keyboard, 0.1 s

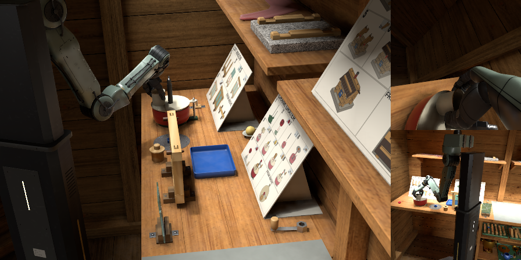R -205 817 2021, 27 93 25, -66 -1 75, 49, tips 20 18 149, 31 86 150, 9 85 150, -13 52 67. Base. Camera 954, -2 44 90, 100 4 0

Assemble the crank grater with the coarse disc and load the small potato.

> f2 x15
